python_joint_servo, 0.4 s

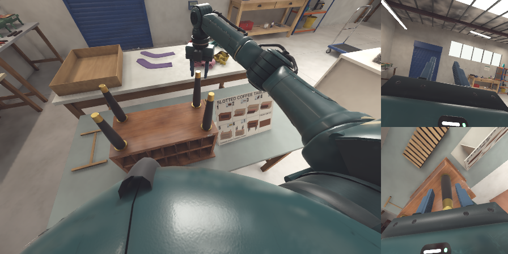R joints 82 18 -59 44 64 -104 54, 628 -224 424, -1 -1 -100, -55 -84 1, 52. L joints 75 68 -54 128 -9 -50 85, 521 260 782, 89 -9 46, -10 -100 0, 42. Torso joints 486. Base. Head -17 52. Camera 101 -22 747, 59 -18 -79, -29 -96 0
right.servo_j([1.437, 0.315, -1.037, 0.763, 1.113, -1.820, 0.938])
right.gripper.move(0.052)
left.servo_j([1.307, 1.184, -0.941, 2.234, -0.158, -0.869, 1.477])
left.gripper.move(0.042)
torso.move(0.486)
base.move(0.000, 0.000, 0.000)
head.move(-0.296, 0.909)

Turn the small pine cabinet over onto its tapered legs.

right.servo_j([1.495, 0.245, -1.049, 0.553, 1.088, -1.773, 0.821])
left.servo_j([1.307, 1.185, -0.941, 2.233, -0.159, -0.868, 1.478])
head.move(-0.297, 0.908)
